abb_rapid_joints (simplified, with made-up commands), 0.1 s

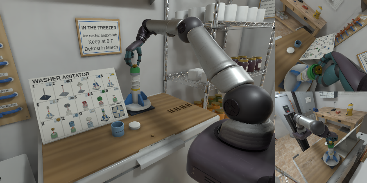R joints 24 53 14 31 26 100 -91, 655 -102 295, 0 0 -100, 18 98 0, 35, tips 15 22 124, 24 72 125, 6 72 126, -10 40 66, -21 39 59. Torso joints 681. Base. Camera -32 487 432, 71 -63 -33, -67 -74 -4
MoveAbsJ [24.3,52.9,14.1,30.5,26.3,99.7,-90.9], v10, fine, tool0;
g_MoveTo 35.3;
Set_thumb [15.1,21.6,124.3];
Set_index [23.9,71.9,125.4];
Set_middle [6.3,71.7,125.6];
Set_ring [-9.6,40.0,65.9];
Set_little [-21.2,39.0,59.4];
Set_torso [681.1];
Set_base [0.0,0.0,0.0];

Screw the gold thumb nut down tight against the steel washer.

MoveAbsJ [24.5,52.6,14.1,31.5,26.4,98.9,-90.9], v40, fine, tool0;
g_MoveTo 26.0;
Set_thumb [15.0,25.8,124.3];
Set_index [23.9,67.0,125.4];
Set_middle [6.3,65.7,125.6];
Set_ring [-9.7,40.0,66.0];
Set_little [-20.9,39.1,58.7];
